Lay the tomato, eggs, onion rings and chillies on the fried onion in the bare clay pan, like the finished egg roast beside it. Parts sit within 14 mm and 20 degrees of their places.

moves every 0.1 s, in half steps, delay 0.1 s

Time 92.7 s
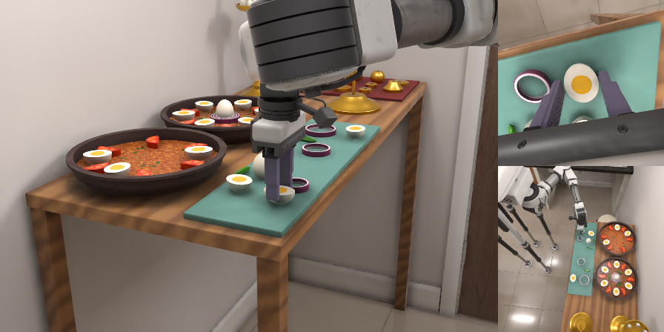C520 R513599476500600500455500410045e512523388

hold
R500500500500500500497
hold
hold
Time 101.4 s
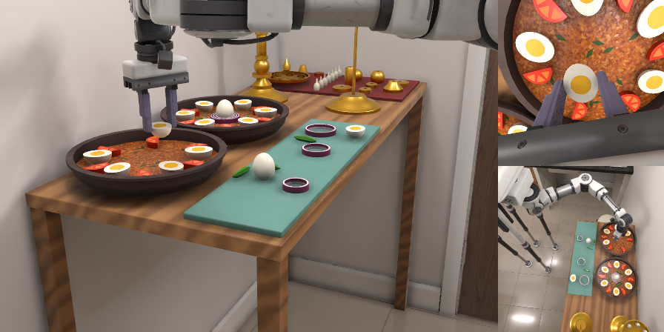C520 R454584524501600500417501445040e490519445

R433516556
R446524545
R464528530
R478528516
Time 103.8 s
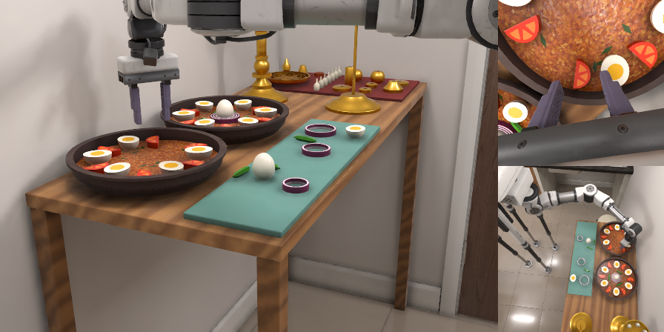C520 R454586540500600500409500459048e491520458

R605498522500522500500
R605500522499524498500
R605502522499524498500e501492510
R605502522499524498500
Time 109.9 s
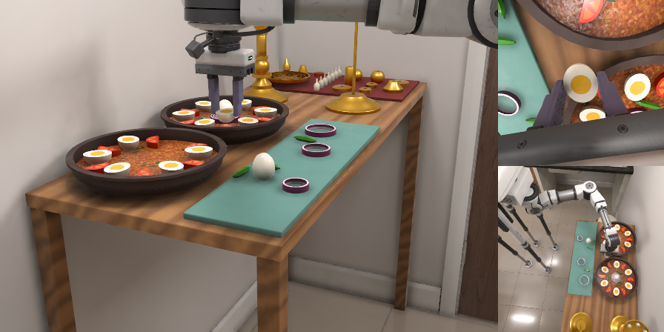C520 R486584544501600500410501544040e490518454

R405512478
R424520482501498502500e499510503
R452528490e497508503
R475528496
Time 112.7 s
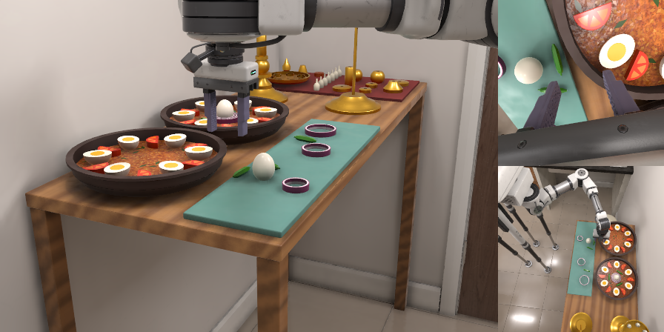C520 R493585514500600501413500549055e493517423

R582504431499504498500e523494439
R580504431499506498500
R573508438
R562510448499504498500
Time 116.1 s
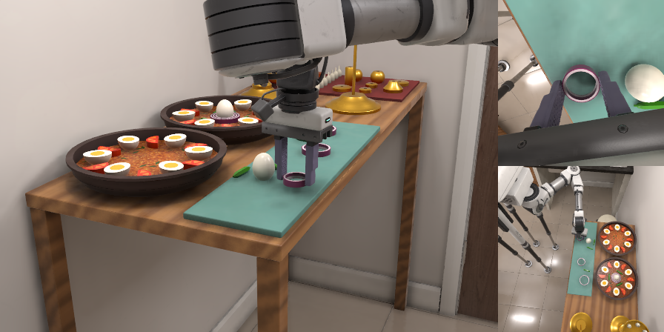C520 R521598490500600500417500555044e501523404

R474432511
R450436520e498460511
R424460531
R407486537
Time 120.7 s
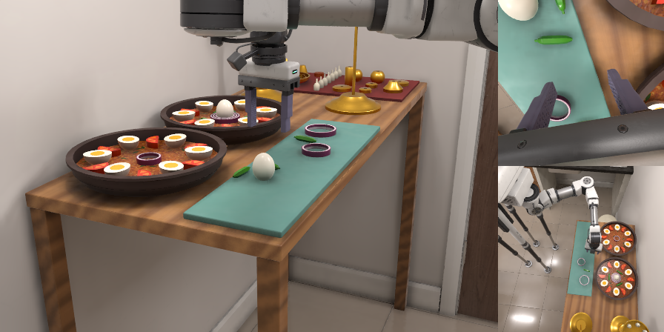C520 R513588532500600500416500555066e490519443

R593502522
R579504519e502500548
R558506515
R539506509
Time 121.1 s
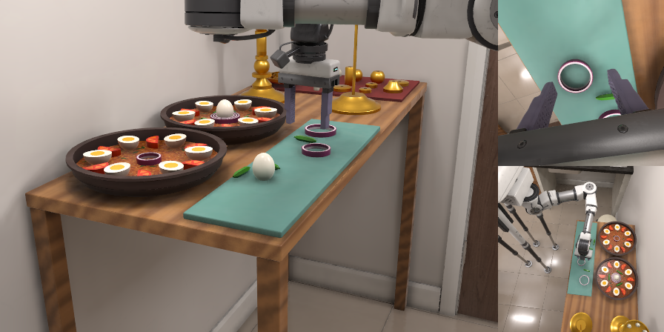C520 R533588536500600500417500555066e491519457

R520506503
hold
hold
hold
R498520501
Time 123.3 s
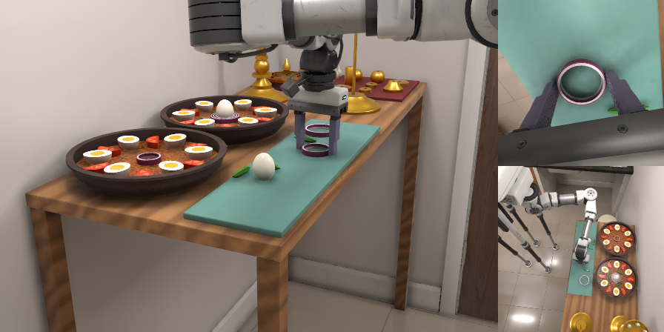C520 R535602537500600500417500555059e491527460

R500500500500500500497
hold
hold
R498494501
R497482499500500500497
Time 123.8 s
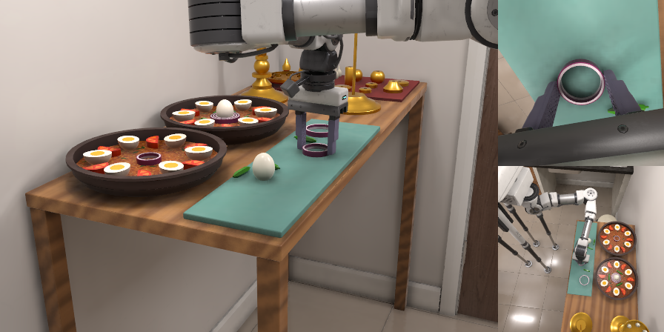C520 R535602537500600500417500555057e491527460

R489468498500500500496
R475456494500500500508
R449454488
R423460481
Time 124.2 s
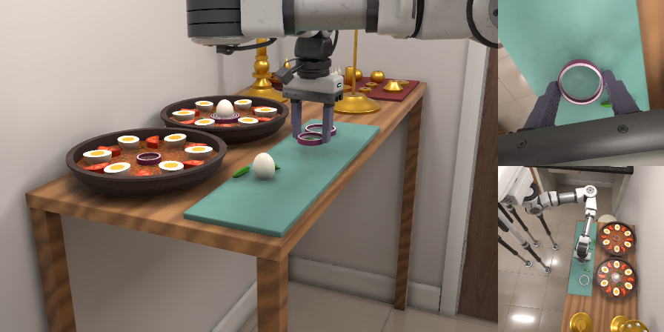C520 R531594536500600500417500555055e491524457

R407472476500500500508
R398484475
R396494475500500500500e501484449
R396498475500500500508e502484459
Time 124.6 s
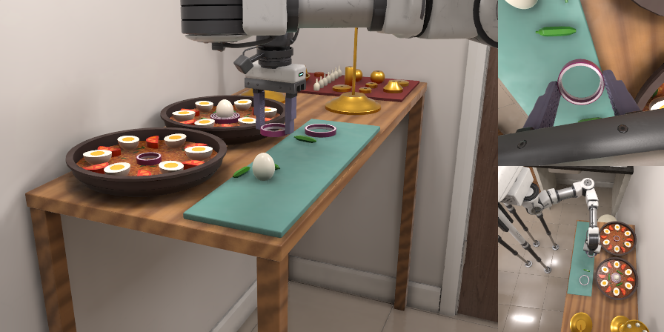C520 R511589531500600500417500555056e490521445

R397500473
R398500475
R396500475
R396500475e502500482
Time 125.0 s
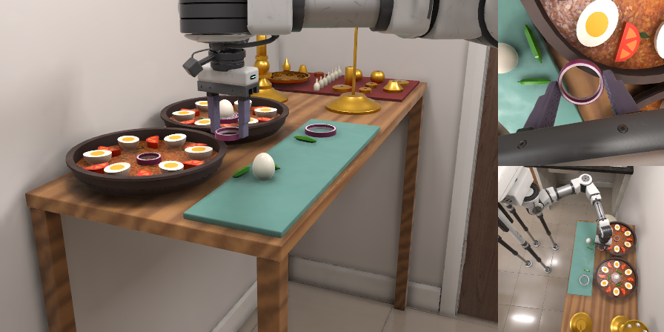C520 R488589526500600500417500555055e491519437

R398500475e501496491
R398500475
R405502477
R416504479500500500500
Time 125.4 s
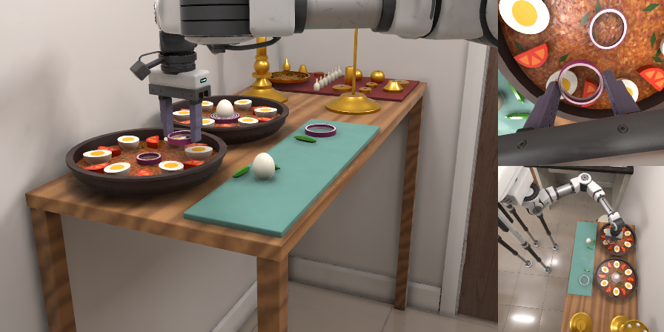C520 R466589520500600500417500555055e491520434

R435504483
R454506489
R472506493
R489502498
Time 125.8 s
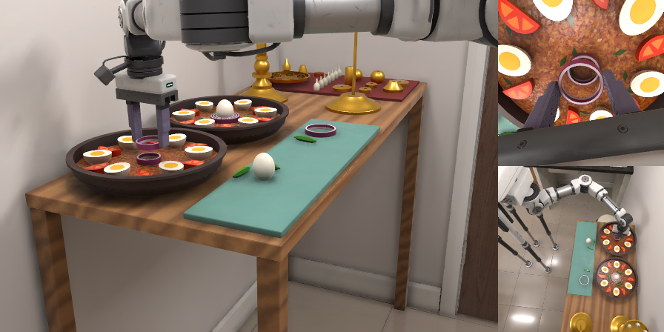C520 R453590517500600500417500555055e491522436

hold
hold
hold
R503512501e500496500
R503524501
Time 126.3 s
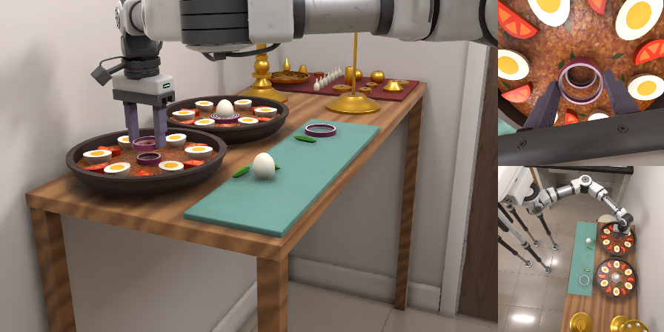C520 R452590517500600500417500555055e491522436

R501528502
R500526500
R500520500
R500516500
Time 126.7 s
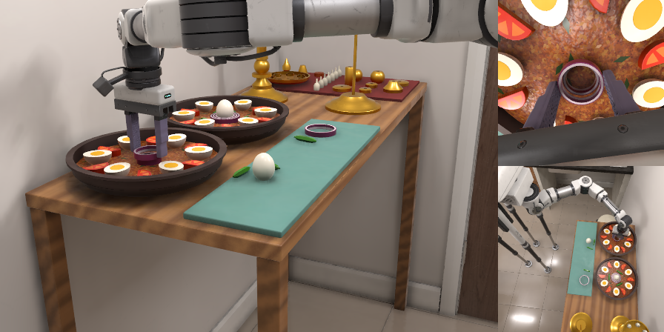C520 R453596517500600500417500555056e491524436

R500512500
R500506500500500500510
R500502500500500500509
R500502500
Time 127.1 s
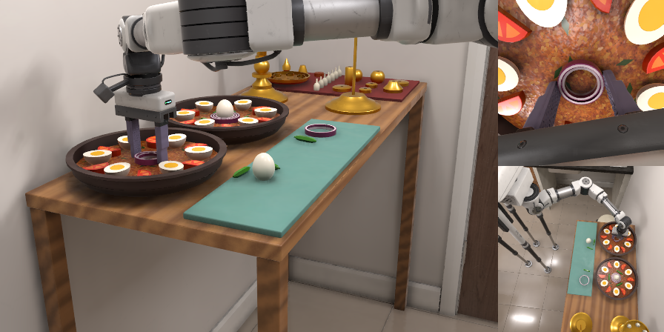C520 R453598517500600500417500555055e491525437

hold
hold
hold
R500496500
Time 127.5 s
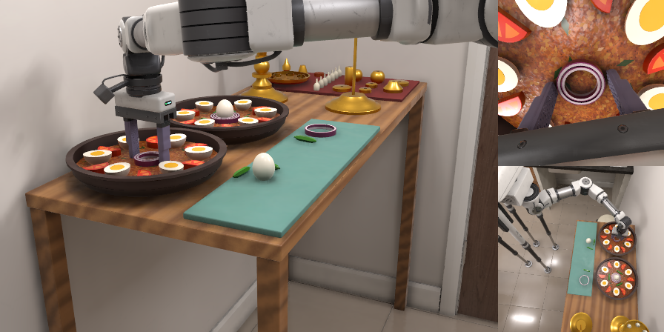C520 R453598517500600500417500555064e491525437

R500482500
R503464501
R519448510
R538442523500500500513
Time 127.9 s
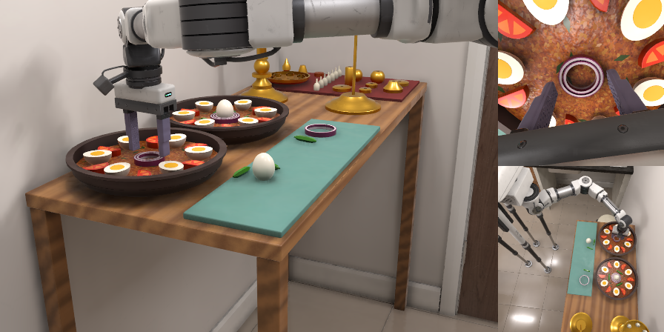C520 R453593517500600500417500555064e491524436

R565456541
R585478553e499476522
R595492560e497482535
R597498559e498492541
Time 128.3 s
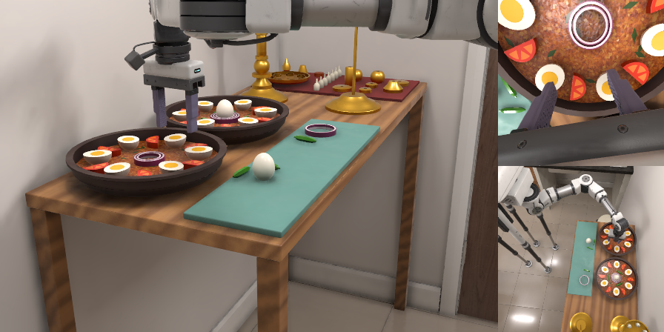C520 R468586527500600500417500555070e491519439

R598500561500500500500e498500543
R597502559e500500553
R598500561e502500559
R597500559e504502558
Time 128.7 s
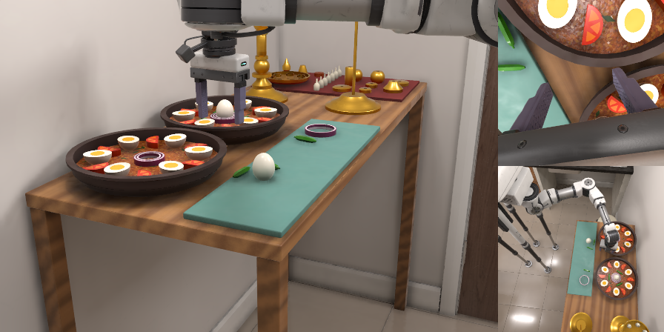C520 R492585541500600500417500555077e490517451

R597498559e507500568
R597500559e510498571
R598500561e514502576
R598500561e518500574
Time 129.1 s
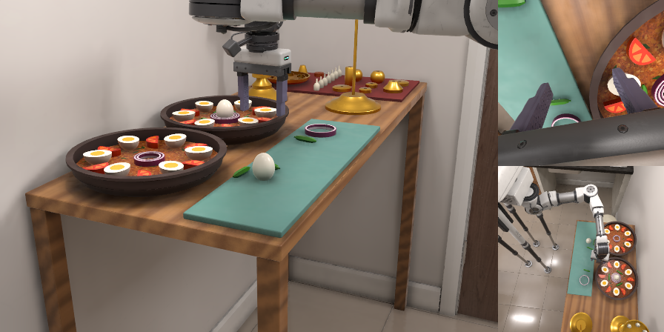C520 R510585552500600500417500555077e492517462

R597502559
R597504557
R586504552
R573510544e529502564
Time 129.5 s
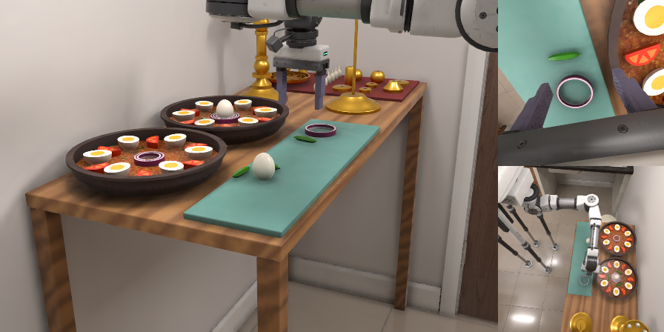C520 R531586565500600500417500555077e496518480

R551516531
R533518520
R516512509
hold
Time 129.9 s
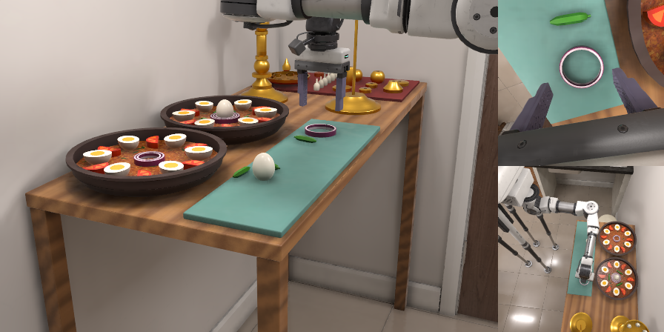C520 R541589571500600500417500555077e501520491

hold
R498522501
R498544501
R498554501
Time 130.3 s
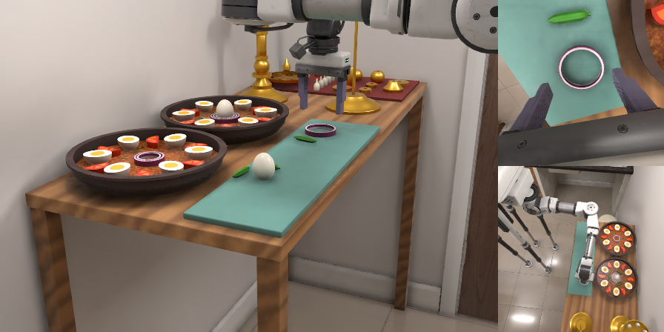C520 R541592571500600500417500555077e501521491

R498550501
R502538499e503514503
R500524500
R500512500
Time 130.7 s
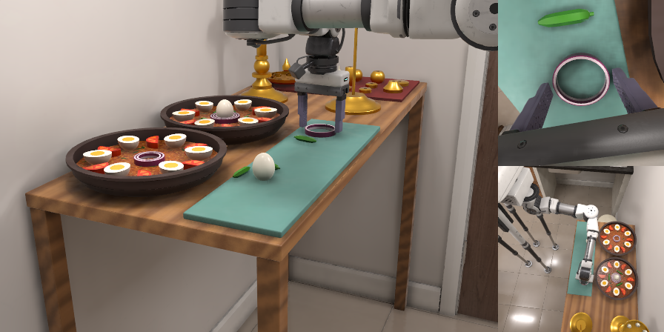C520 R541601571500600500417500555077e502526491

hold
hold
R500498500500500500497
R500498500500500500496
hold
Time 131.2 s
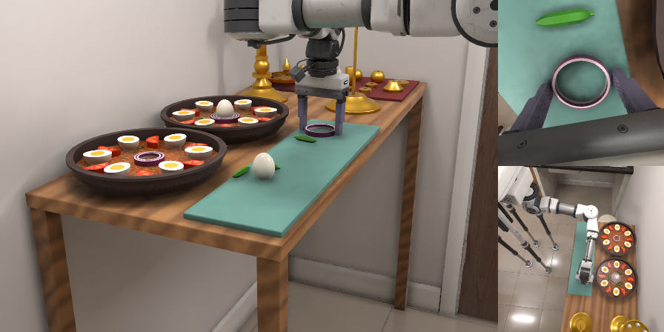C520 R541602571500600500417500555077e502527491

hold
R500500500500500500497
hold
R500500500500500500497
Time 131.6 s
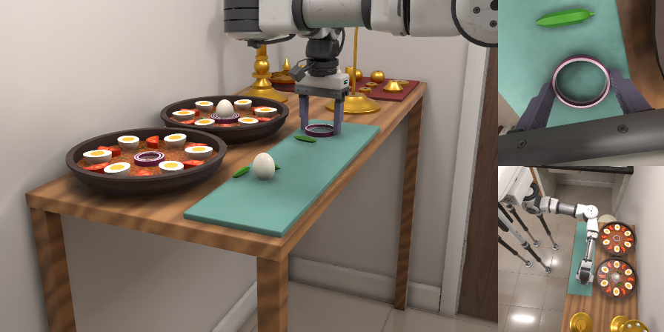C520 R541602571500600500417500555070e502527491

hold
hold
R500500500500500500497
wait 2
R500494500
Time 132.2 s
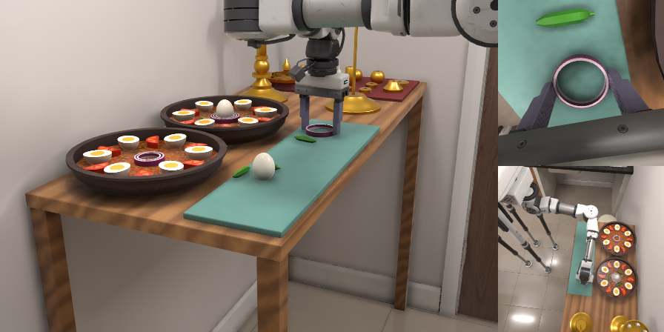C520 R541602571500600500417500555067e502527491

R499484498
R492468494
R481452490
R465446479
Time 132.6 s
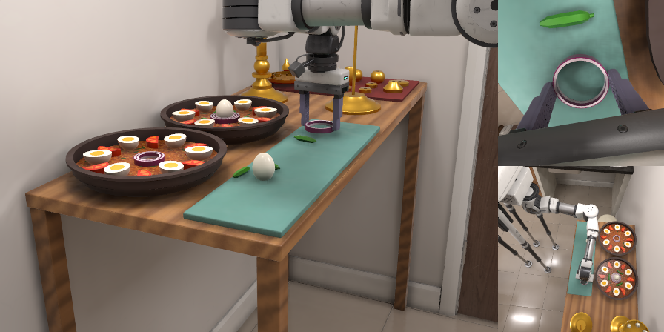C520 R540597570500600500417500555066e501524489

R440448464
R422460453
R413476446e473476425
R411490447e476482428
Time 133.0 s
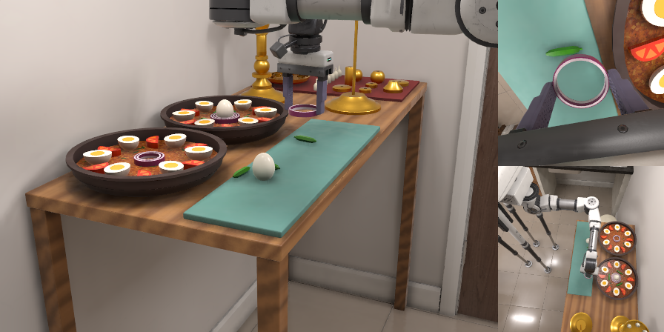C520 R526588562500600500417500555066e495519476

R410496445e480490424
R410498445e483494429
R410502445e487500433
R409500445e491500438
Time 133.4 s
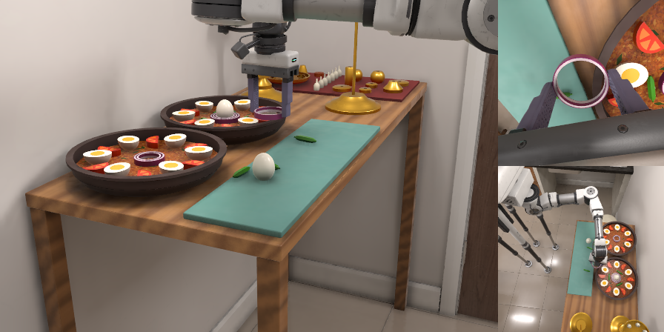C520 R509587552500600500417500555066e492518464

R409502445e493502439
R410502445e496504440
R410500445e498502446
R410500445e500500451
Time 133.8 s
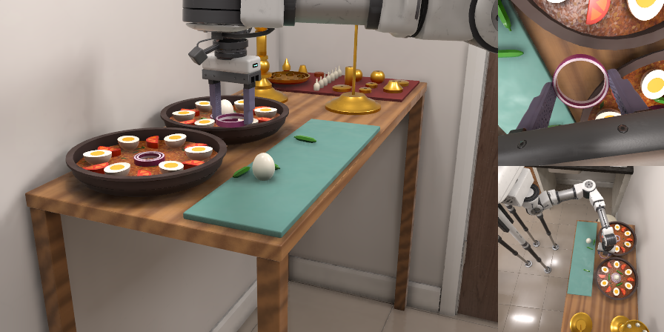C520 R490587540500600500417500555066e490518450

R410500445e501500455
R410500445e502502459
R410502445e503502465
R416506449e501504478
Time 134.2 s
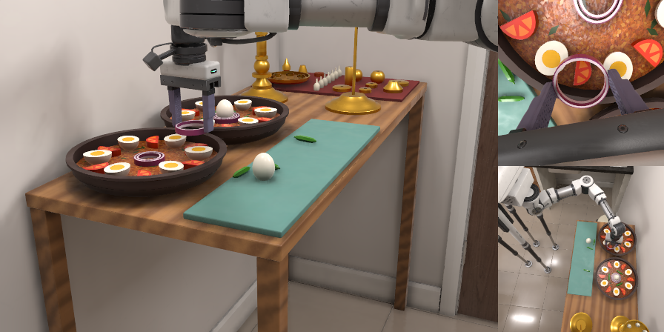C520 R471587528500600500417500555066e490519440

R427508456e501504485
R444512467
R462516477
R481514488
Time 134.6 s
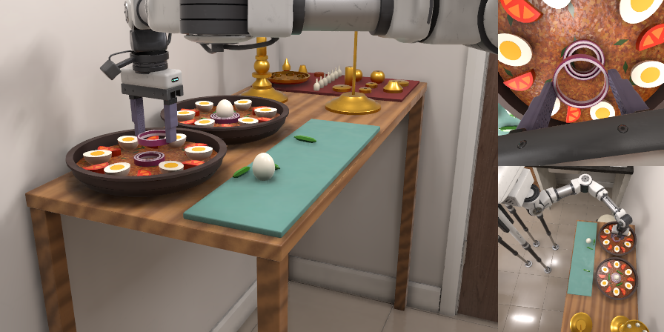C520 R455589518500600500417500555066e491520436

R492508496
hold
hold
hold
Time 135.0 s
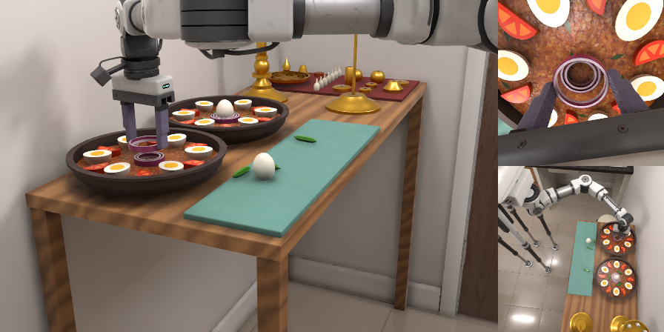C520 R452591517500600500417500555066e491521436

R503510501e499500498
R504522501e500504500
R504528501e496508501
R502526499
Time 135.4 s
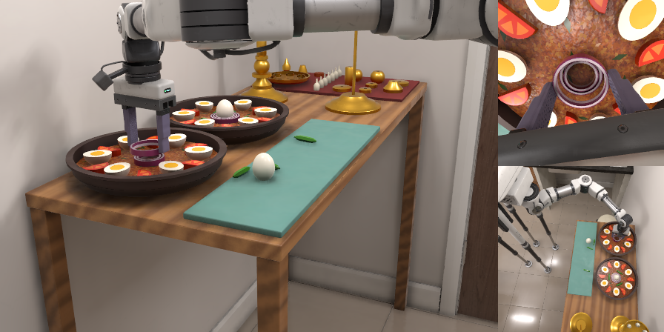C520 R453594517500600500417500555066e491522436

R500518500
R500514500
R500514500
R500510500499500498509
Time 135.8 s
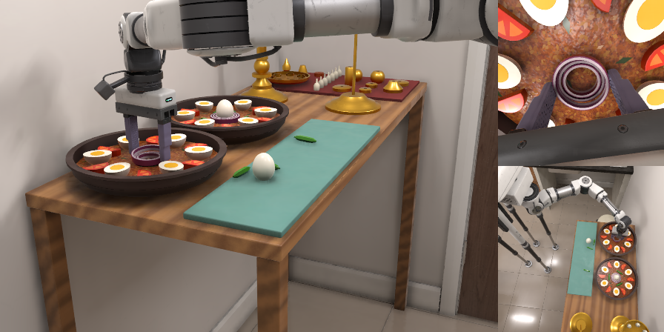C520 R453597517500600500417500555067e491524436

hold
R500500500
hold
hold
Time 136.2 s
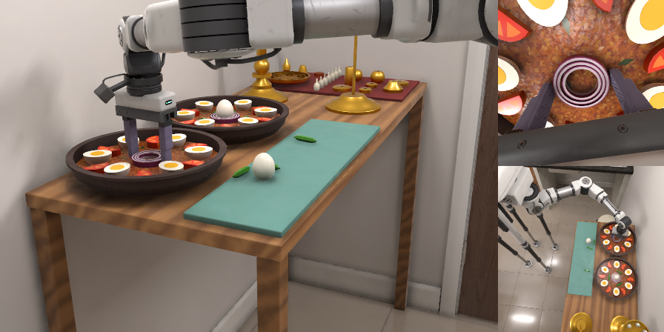C520 R453598517500600500417500555076e491524437

hold
R500496500
R500480500
R504464499501500502497
R527456493
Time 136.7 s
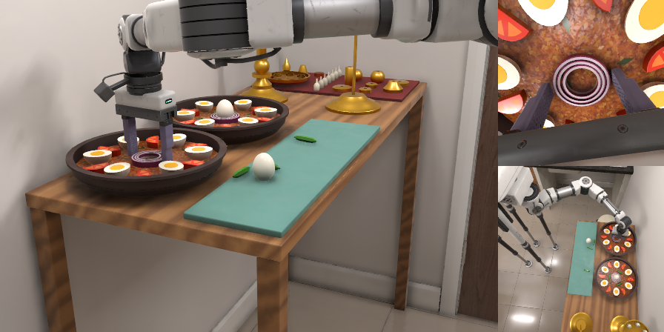C520 R453597517500600500417500555076e491524437

R554458485e505468466
R579470478e509472452
R599486473499500498497e511484447
R608496470e513490447
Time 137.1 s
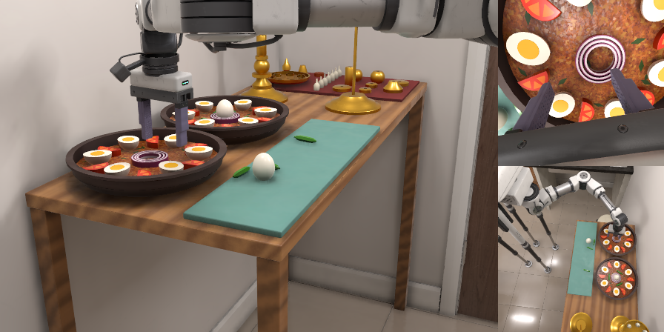C520 R463588514499600500417499555073e492518429

R610500469499500498497e513490453
R610500469e513490459
R608500470499500498497e511494466
R597502474e509498471
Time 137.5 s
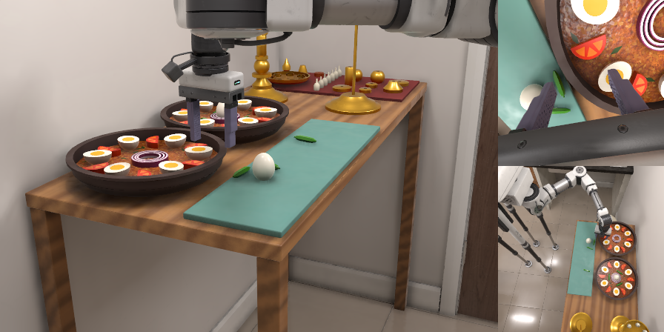C520 R487588508500600500417500555067e495516419

R582502479500500500497e507494483
R562508484
R543508489499500498497
R521506495
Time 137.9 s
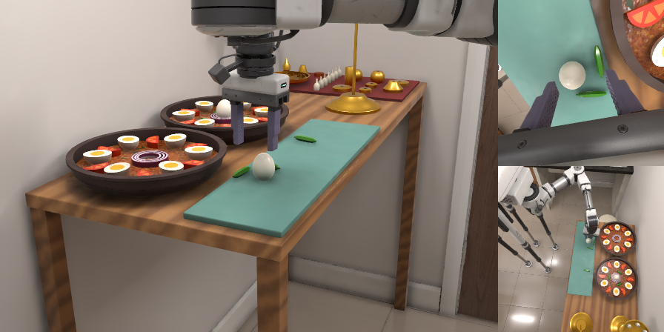C520 R505588503499600500417499555061e496515414

R506504498500500500497
R500502500500500500500
R500500500500500500497
hold
